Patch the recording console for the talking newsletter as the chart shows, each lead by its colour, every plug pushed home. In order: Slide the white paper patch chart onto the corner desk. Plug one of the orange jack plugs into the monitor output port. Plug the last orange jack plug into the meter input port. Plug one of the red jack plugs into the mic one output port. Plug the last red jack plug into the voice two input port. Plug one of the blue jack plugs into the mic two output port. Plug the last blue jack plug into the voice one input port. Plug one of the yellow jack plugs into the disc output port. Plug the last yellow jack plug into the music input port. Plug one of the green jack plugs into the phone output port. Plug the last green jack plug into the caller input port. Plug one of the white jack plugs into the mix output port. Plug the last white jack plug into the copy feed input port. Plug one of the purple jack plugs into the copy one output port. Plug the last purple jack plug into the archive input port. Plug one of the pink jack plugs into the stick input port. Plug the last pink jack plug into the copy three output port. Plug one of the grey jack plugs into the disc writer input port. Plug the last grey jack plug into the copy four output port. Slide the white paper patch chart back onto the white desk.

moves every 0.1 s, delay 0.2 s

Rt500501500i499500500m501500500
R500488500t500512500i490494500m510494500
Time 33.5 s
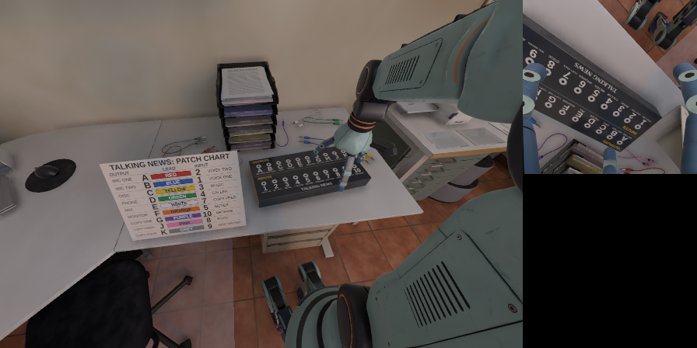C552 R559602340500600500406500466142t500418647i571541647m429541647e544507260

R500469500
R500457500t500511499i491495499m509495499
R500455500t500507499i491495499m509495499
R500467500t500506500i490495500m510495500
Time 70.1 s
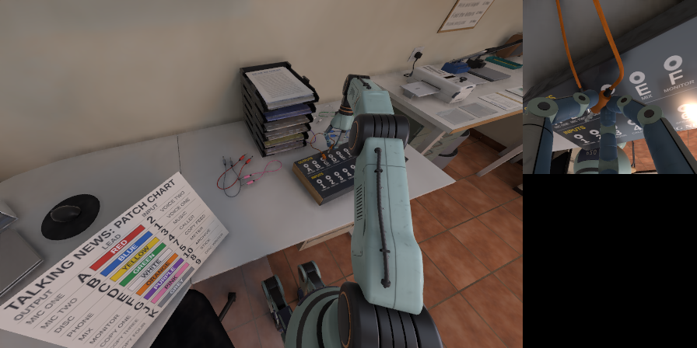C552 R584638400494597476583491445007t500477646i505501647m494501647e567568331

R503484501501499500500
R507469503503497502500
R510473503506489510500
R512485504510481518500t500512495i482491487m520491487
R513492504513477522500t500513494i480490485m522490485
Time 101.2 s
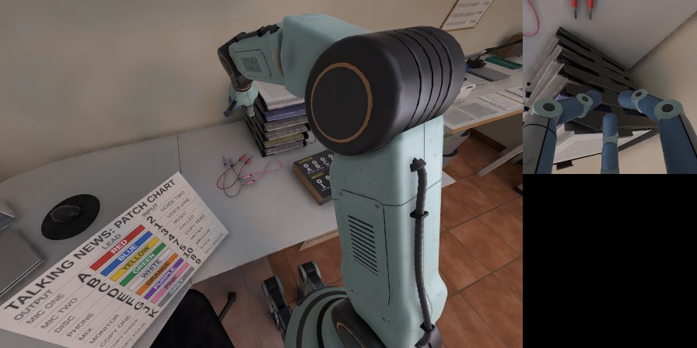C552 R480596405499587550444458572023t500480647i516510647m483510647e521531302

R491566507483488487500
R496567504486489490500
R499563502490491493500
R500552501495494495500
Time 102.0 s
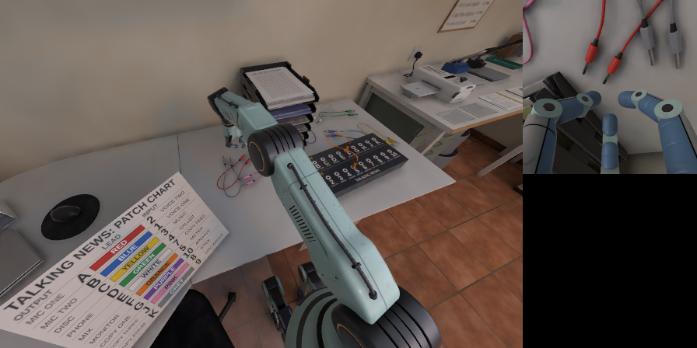C552 R473646409515597519420500560023t500480647i516510647m483510647e508569323

hold
Rt500490500i492495500m508495500
Ri491494500m509494500
Rt500491500m509495500
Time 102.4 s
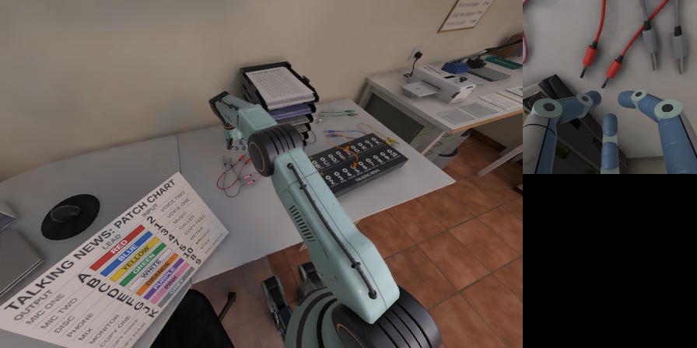C552 R474646409515597519419501559023t500479647i516509647m484509647e508570323

Ri495497499
hold
hold
hold
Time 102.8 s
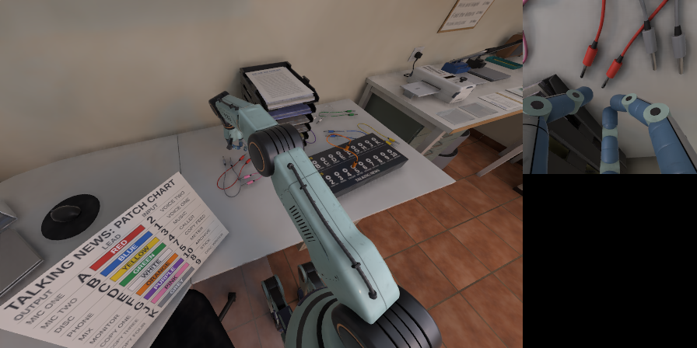C552 R474646409515597519419500559016t500470647i508504647m493505647e508570323

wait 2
R495516496501499500500
R491533493501498500500
R493539496500498500500
R498537500500498501500
R500522501
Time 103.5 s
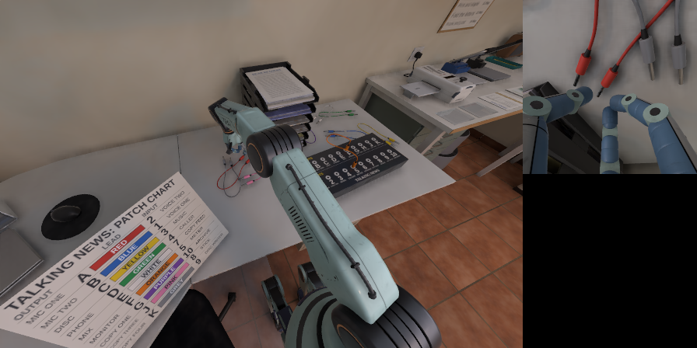C552 R471656407514597520418500558016t500470647i508504647m493505647e506573323

R500507500
Ri501501501
Ri502501502
Rt500505500i497498501m504498499
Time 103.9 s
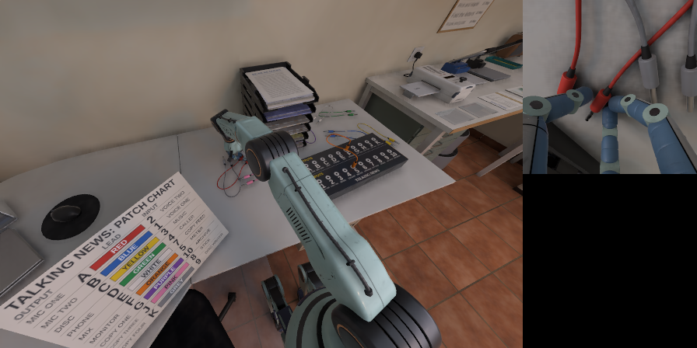C552 R471663408514597521418500557015t500470646i506504646m492504647e506575324

R500505500
R500506500
Rt500505500
Rt500505500
Rt500505500
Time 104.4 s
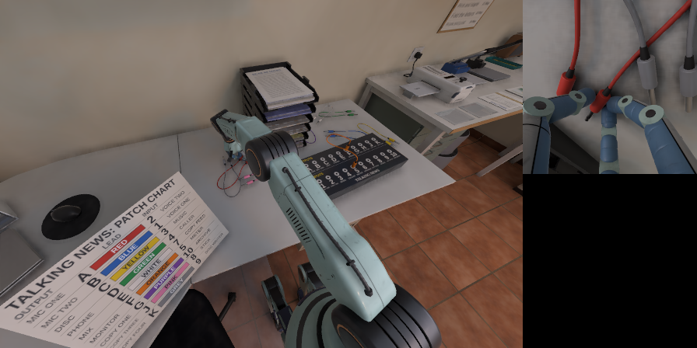C552 R471662408513597521418499557011t500473647i504502646m492503648e505575324

Rt500501499
Rt500507497i491495494m512494493
Rt500514494i484490488m520490487
Rt500518493i479488484m525487482
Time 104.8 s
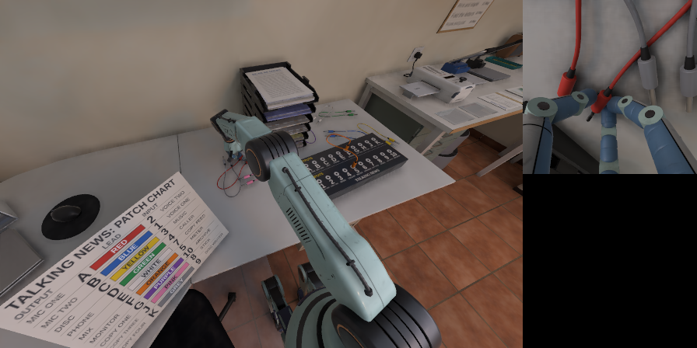C552 R471662407514597521418499557010t500475647i504502647m491503648e505575324

R500503501t500517493
R500490500
R501474499499500500500m524489483
R506456491496503501500t500510496i485492490m518492489
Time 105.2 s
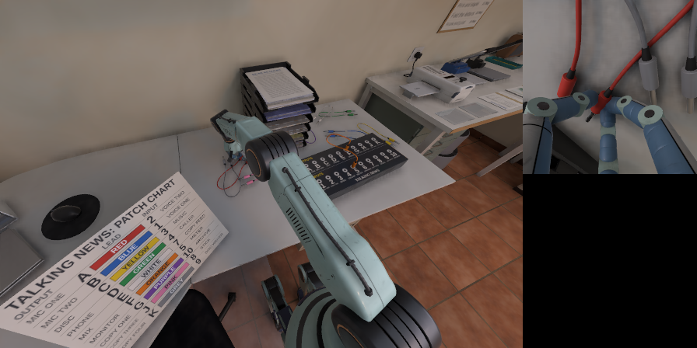C552 R471662407514597520418500557006t500477646i503501646m493501647e506574323

R513449482491507502500
R520450472487509503500t500511495i484491489m519492487
R525455463484510505500t500513494i482490487m521490485
R530462456482512506500t500515493i480489485m523489483
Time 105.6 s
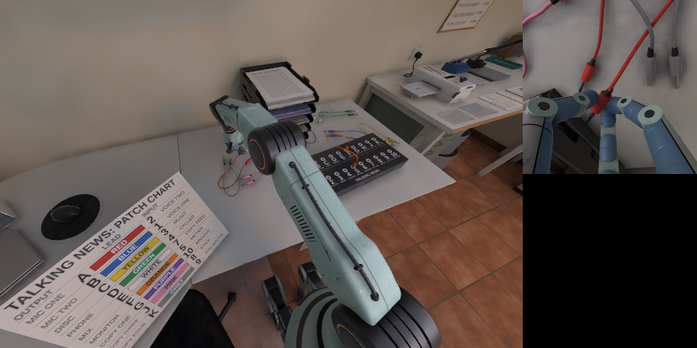C552 R475644402513599511421503562007t500477646i503501646m493502647e510561320

R533469452481513508500t500516493i479489484m524489483
R534474450481513510500
R536478451482513512500
R541478452482514515500
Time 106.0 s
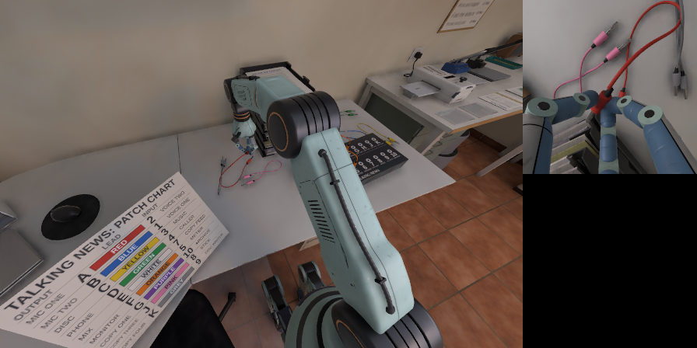C552 R487629382501599485432512573006t500478646i503501646m493502647e523541313

R544479458483515516500
R551478468485515518500
R556479481487514519500
R558482501490514520500
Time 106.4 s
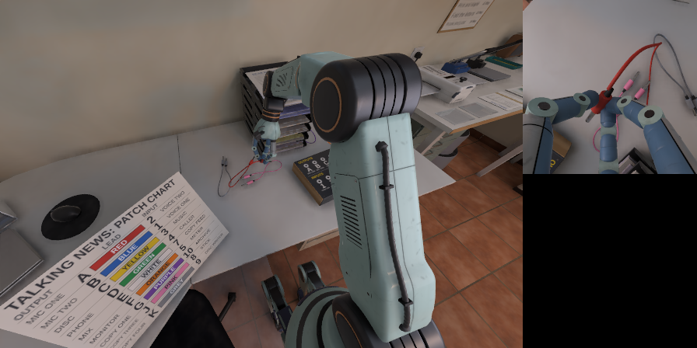C552 R505619362474590465446517582006t500478646i503502646m493502647e538528304

R557486520492514521500
R554492534495514521500
R550498541497514520500
R547510542499513519500
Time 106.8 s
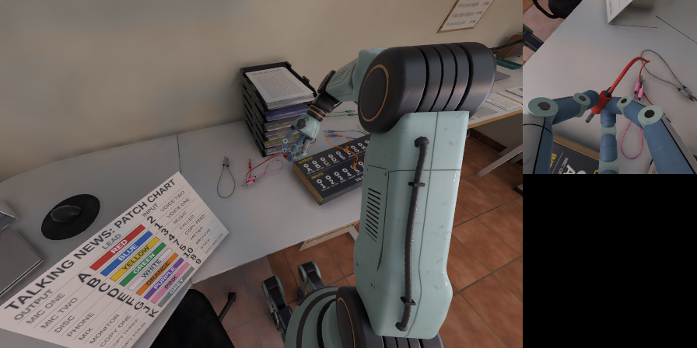C552 R529611365441572464460513591006t500478646i503502646m493502647e555533310

R542524538501513518500
R529542525502512516500
R514553512503510514500
R504549504502507508500
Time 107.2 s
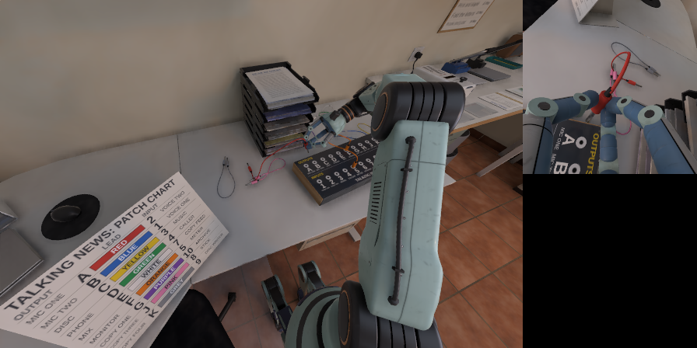C552 R547618381418552477476505597006t500478646i503502646m493502647e571552322

R501539501
R500521500501501500500
R500507500t500513495i482490487m521490486
Rt500511496i484491489m519491488
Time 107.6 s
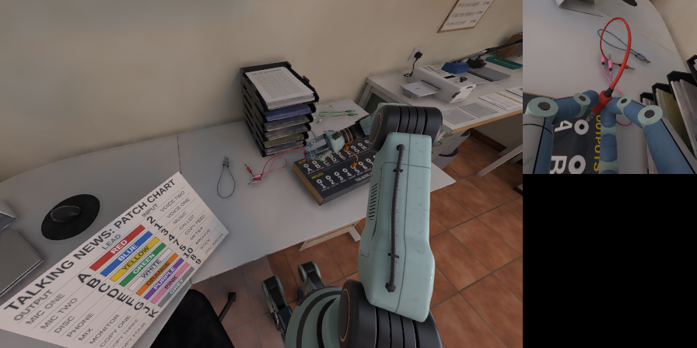C552 R549637383412544484483501599006t500478646i503502646m493502647e575561326

Rt500510496i485492490m518492489
hold
Rt500511495i484491489m519491487
R502501499499500500500t500512495i483491488
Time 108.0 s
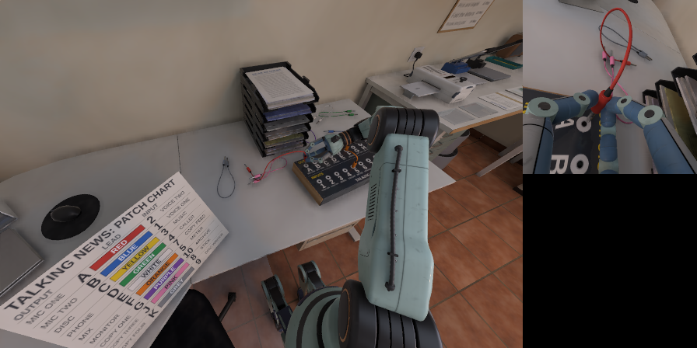C552 R549637383412544485483500599007t500477646i503502646m493502647e575561326

R504502499m520491487
R503502500
R501503500
R500505500
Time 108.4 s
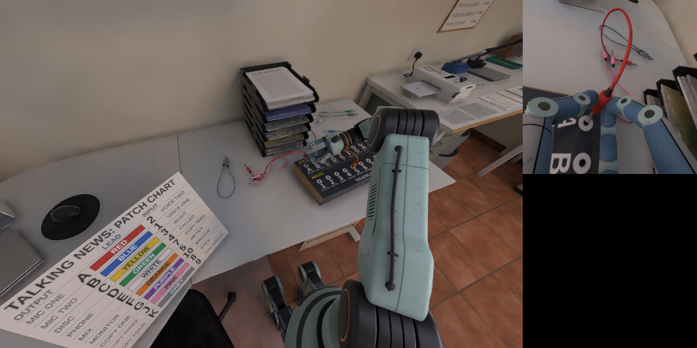C552 R550638383412544485483501599007t500477646i503502646m493502647e575562327

R500507500
R503505501
R505503501
R506501501
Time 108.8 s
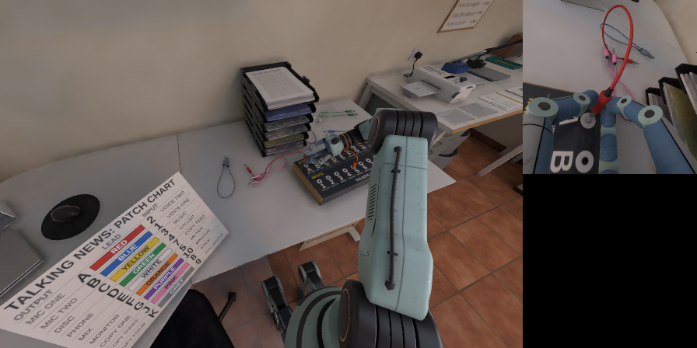C552 R550640383412544484483501599007t500478646i503502646m493502647e576563327

R505501501
R503502501
R502504500
R501506500
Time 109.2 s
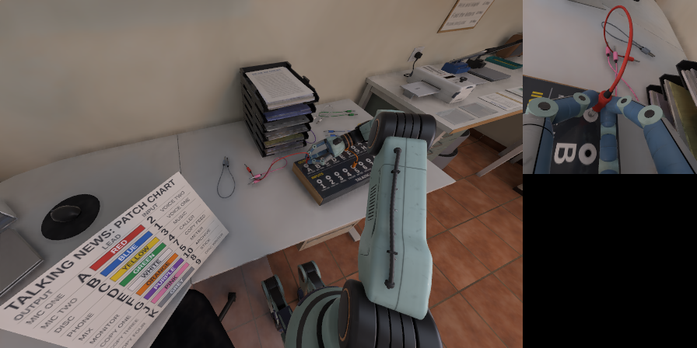C552 R552641384412544484483501599006t500478646i504501646m493502647e577565328

R500506500
R500505501t500514494i481490486m521490485
Rt500516493i478489484m523489483
Rt500518491i476487481m525488480
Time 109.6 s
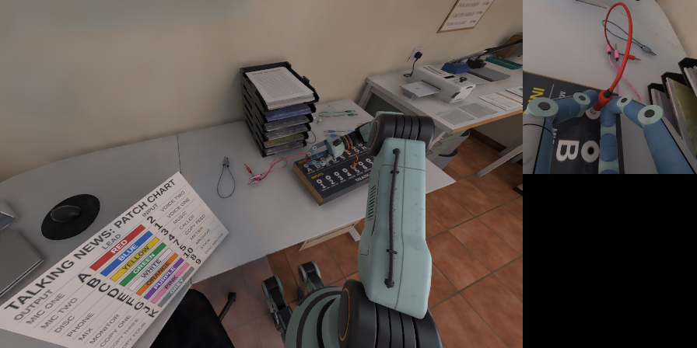C552 R552643384412544485483501599006t500477646i504501646m494501647e577566328

hold
Rm526488480
Rt500513494i481490487m520490486
Rt500504498i493496496m507497496
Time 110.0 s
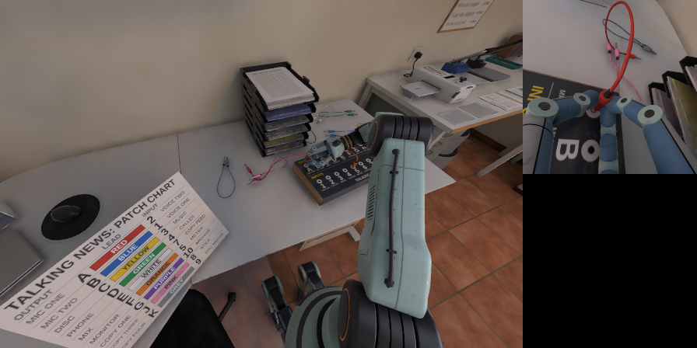C552 R552643384412544485483501599006t500478646i504501646m494501647e577566328

Rt500499500i501500500m499500500
Rt500497500i503501500m497502500
Rt500496500i504502500m496503500
hold
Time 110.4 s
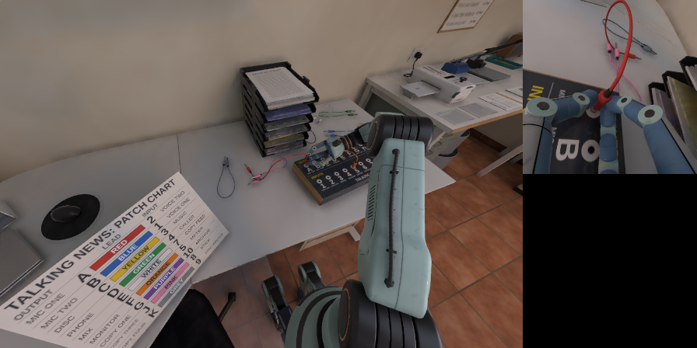C552 R552643384412544485483501599009t500476646i505502647m492502648e577566328

Ri503502500
Rt500502500i505503500m496502500
R500500500500500499500t500504500i509506500m492506499
R499499499501500493500t500507500m493506499
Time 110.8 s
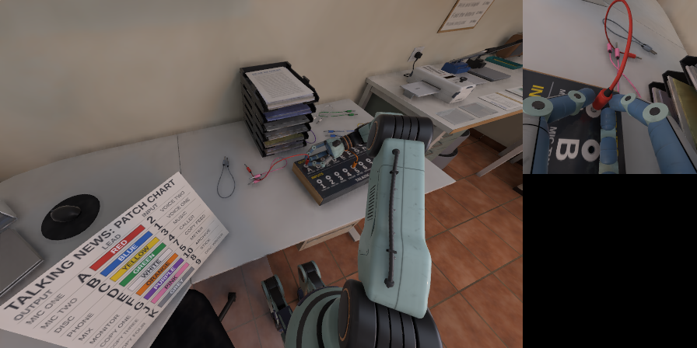C552 R552643384412544485483501599017t500473646i508504646m489504647e577566328

R498497499502500486500t500505501m495505500
R497496499504500480500i503502500
R496496499505500475500t500502500
R496496498505500472500t500502500i501501500
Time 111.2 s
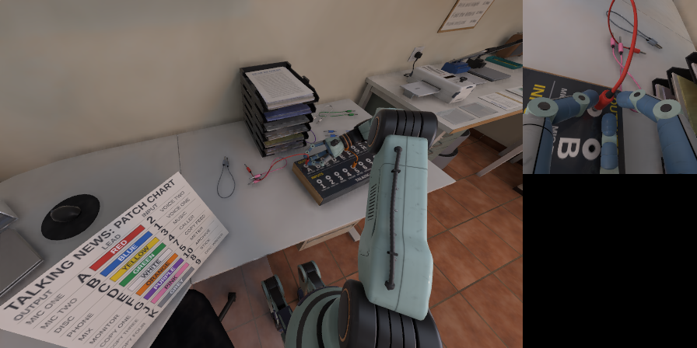C552 R552643384419557486483501599025t500478647i516509646m482510646e573557325

R496496496505500471500
R495495496505500470500t500502500
R495493496505500470500
R496492496505500471500t500500499
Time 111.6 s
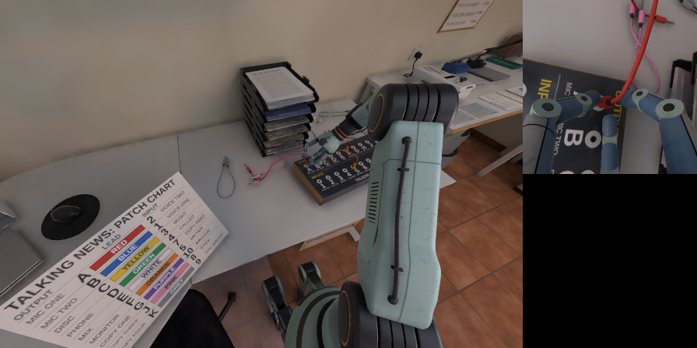C552 R551642382449585491484500599025t500480647i518510646m482510647e560540316

R497493496504500474500t500499500
R497493496504500477500
R498494497503500481500
R499496498502500489500
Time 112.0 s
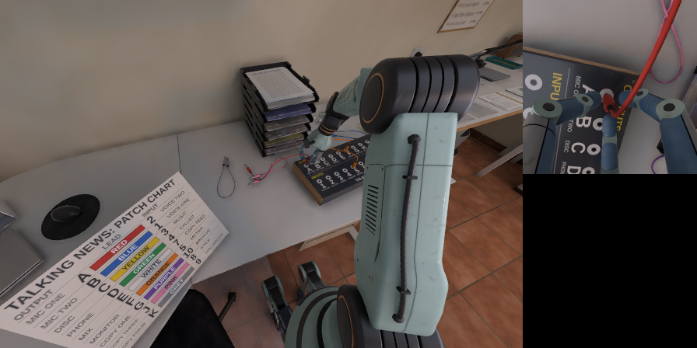C552 R551639381487599498484500599025t500480646i518510646m482510647e549530308

hold
R500500500
hold
Rt500505500i496498500m505497500
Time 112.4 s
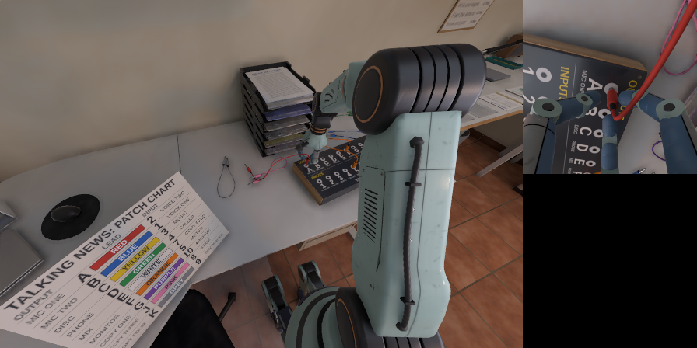C552 R551638380500600501484499599025t500480647i518510646m482510647e547529306

R498498500499500500500
R496496500t500505500i496498500m505497500
R496497500499500500500t500505500i496497500m505497500
Rt500505500i496497500m505497500
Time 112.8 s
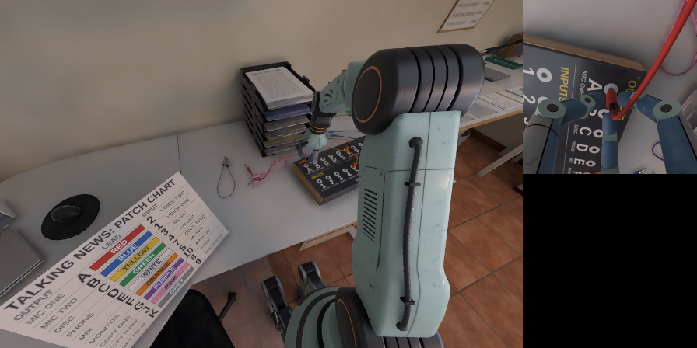C552 R550637380500600500484500599017t500484647i514508647m486508647e546529306

R500500500t500505500i496497500m505497500
Rt500505500i495498500m501500499
R501501501t500505500i495498500
R503502502t500505500i495498500
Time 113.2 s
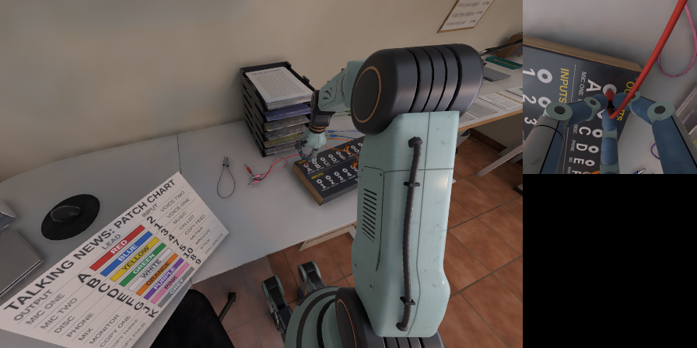C552 R549637381500600499484501599007t500490647i510505647m489506648e546529306

R503506502t500501500i495497500
R501511501t500504498i495497497m506496497
R500514500t500506496i493496495m509495496
R501518500
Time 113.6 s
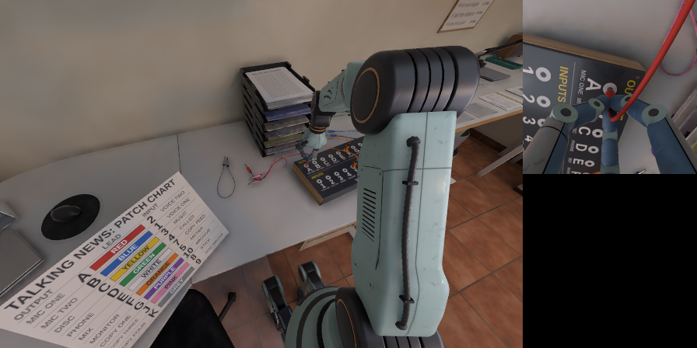C552 R550638381500600499484500599003t500492647i507504647m488506646e547530308

R501517501
R500513501
hold
hold
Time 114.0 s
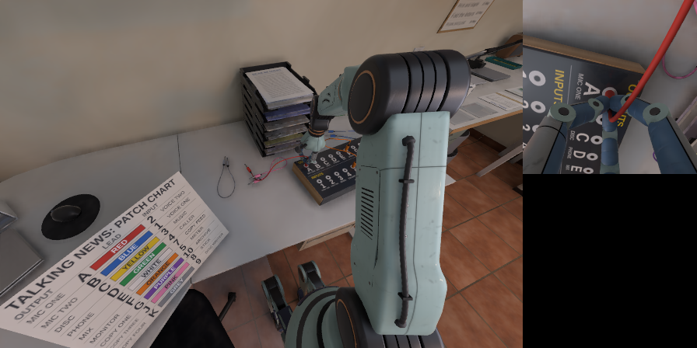C552 R550641382500600500484500599002t500492646i507503646m490506646e547531309

Rt500504498i495498497m506497497
R501508501t500498499i501501499m501500499
R501507501t500491500i507505500m495503500
R500502500t500489501i509506501m493504501
R500487500t500488502i510507502m492505502
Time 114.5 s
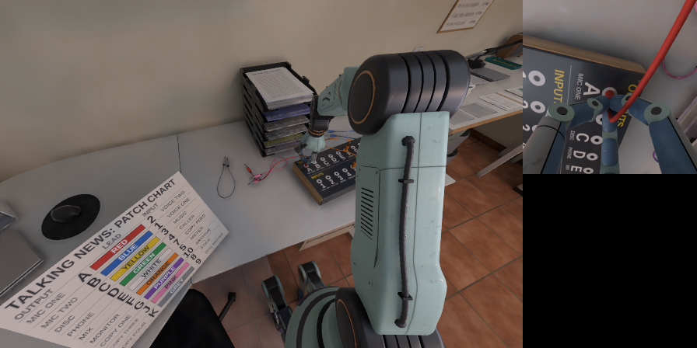C552 R550642381500600499484500599005t500490645i509504645m490506645e547531309

R500468500t500493501
R500451499500498500500t500498500i502502501m498501501
R497444500501494500500t500501500
R481454502502483500500i499500500m501499500
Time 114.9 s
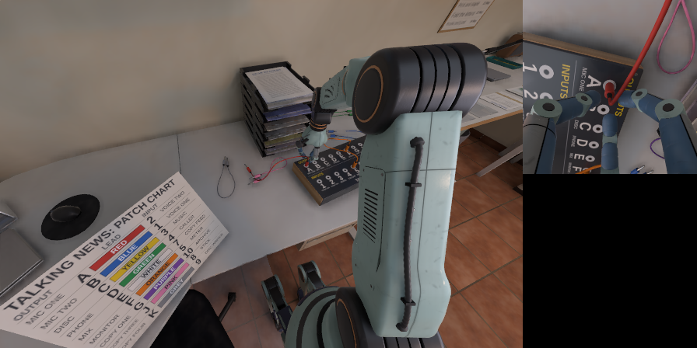C552 R550629381500600500483500599025t500479647i518510647m482510647e546526304

R464474503503472500500
R456494503503467499500
R457508503504467499500
R459514503504467500500
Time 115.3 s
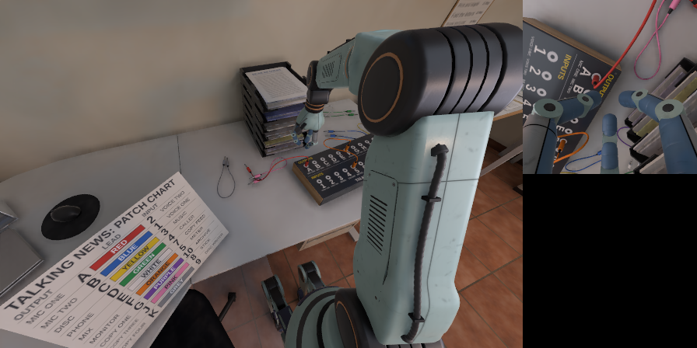C552 R537616382500600504449497586023t500481647i517510647m483510647e542523298

R460516503504466500500
R463517503504466499500
R464517503505466499500
R464518503505467499500
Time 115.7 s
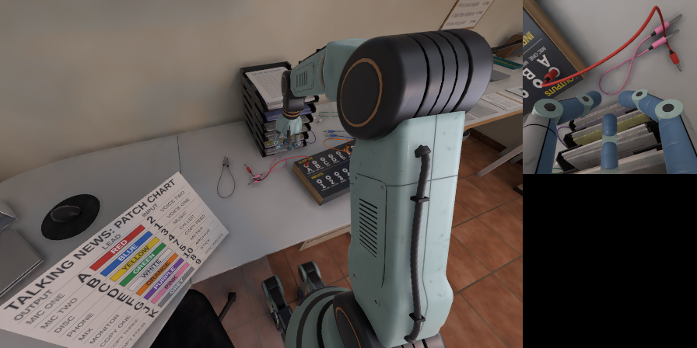C552 R520623384498600509413494549023t500481647i517510647m483509647e537525300

R464519502505467499500
R463519503506466499500
R461520503506467499500
R458524503506467498500
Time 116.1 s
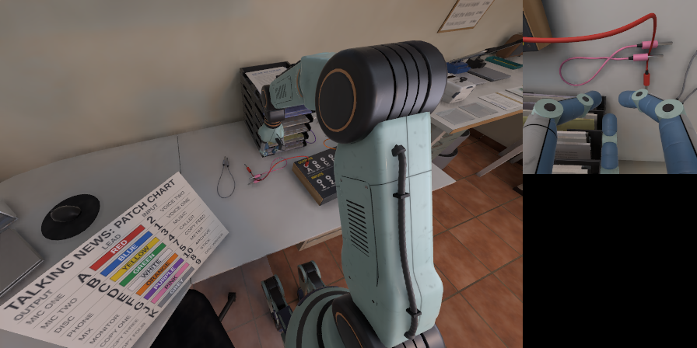C552 R503631385494599515400494499023t500481647i517510647m483509647e531528302

R458526503507468498500
R464527502506476499500
R474525502503485499500
R486516501502492500500
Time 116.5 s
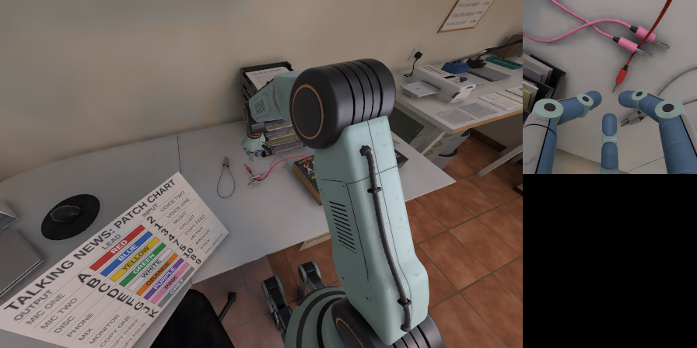C552 R485642386490597520411500455023t500481647i517510647m483509647e524534307

hold
hold
hold
Rt500489500i492495500m508495500
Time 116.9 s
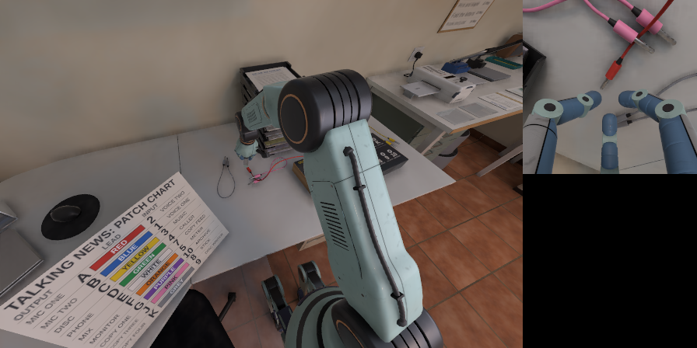C552 R482646387488597521414501449023t500481647i517510647m483509647e522537308

Ri491494500m510495500
Ri491494500
Rm505497499
hold
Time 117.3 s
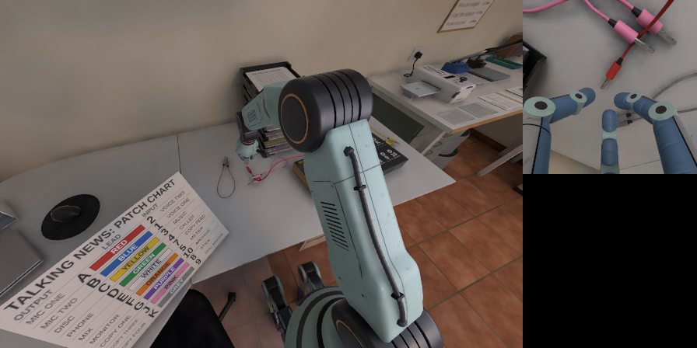C552 R482646387488597521414501449018t500470647i510505647m491505647e522537308

hold
hold
Rm501500500
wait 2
R501516496
R501532491500499501500
R500539494
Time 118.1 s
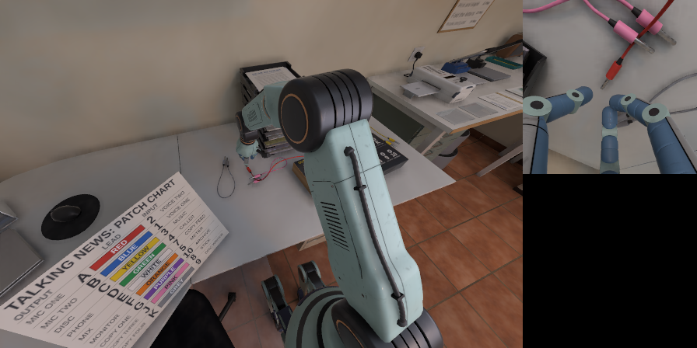C552 R482647387488597522414501449016t500470647i507504647m492504647e521537309

R499536498501500501500
R499524500
hold
Ri502502501
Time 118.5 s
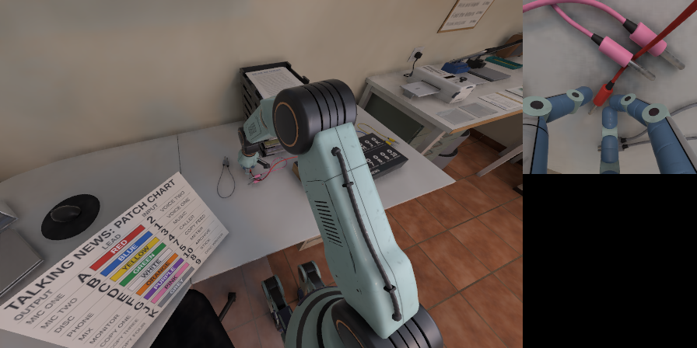C552 R482662384487597522414500448014t500470647i506503646m492504647e519543313

Ri503503502
Rt500505500i498499501m504498500
R499505500
R499506500t500505500
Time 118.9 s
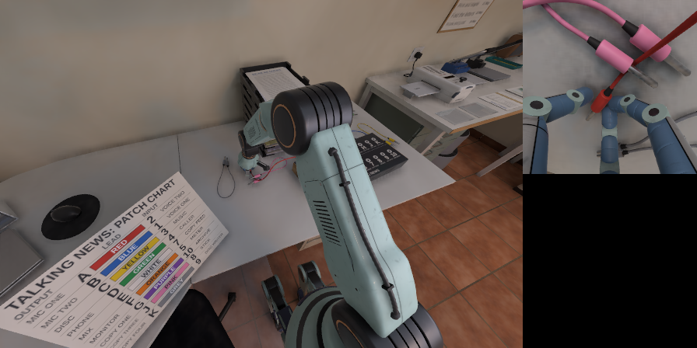C552 R482662385487597522414500448014t500471647i506503646m492504647e519543313

Rt500505500
Rt500506500
hold
R499507500t500504500m505499498
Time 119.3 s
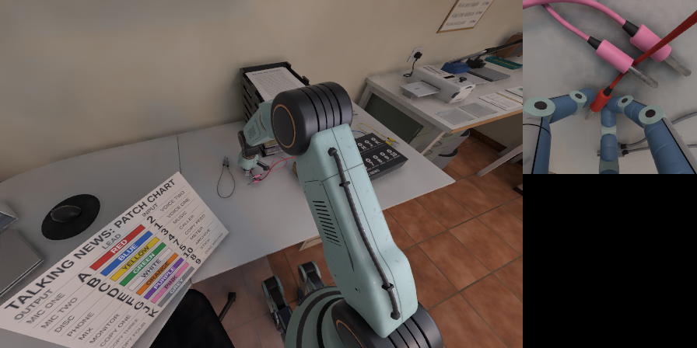C552 R482662385487597523414501449011t500474647i504502647m492503649e519543313

Rt500507497i492495495m513494493
Rt500514494i484491489m521490486
Rt500519491i479488483m526486480
R499503499i479489484
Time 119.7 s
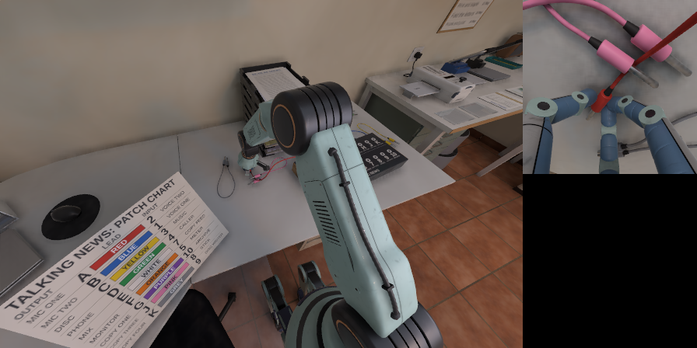C552 R482662385487597523414501449008t500476646i504501646m493502648e519543313

R501491499m525488482
R504474498499499500500t500516493
R514458496497495495500t500511496i485493490m519492488
R526452493494491490500
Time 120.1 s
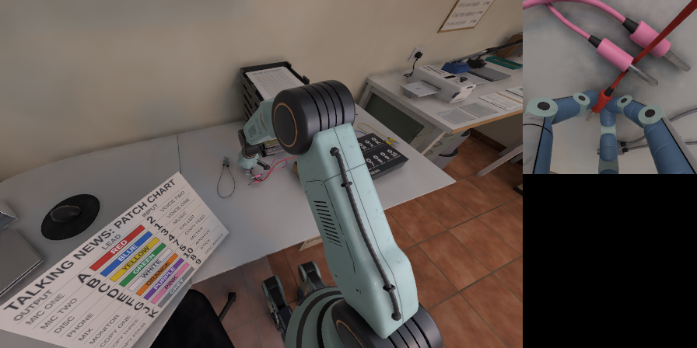C552 R483658384487597522415500448006t500477646i504501646m494501647e521540311

R537456491492488485500t500513495i483491489m521490486
R546461489490486482500t500515494i481490487m523489484
R552467487489485479500t500516493i479489485m525488482
R556472487488484477500i479489484
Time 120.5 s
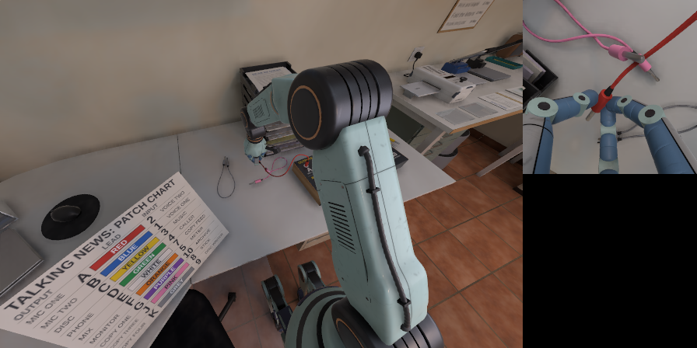C552 R498639380504599511426510434007t500477646i504501646m494501648e526531305

R558477486486483476500t500516493
R558480485485483475500
R558481485485484474500
R558482485486485474500
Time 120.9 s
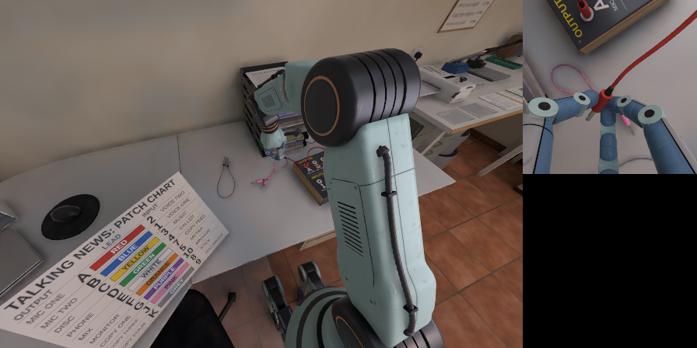C552 R523628373536593497450517415006t500477646i504501646m494501648e529529303

R560483484486486474500
R560485484486487474500
R560490484487489475500
R557498485488490477500
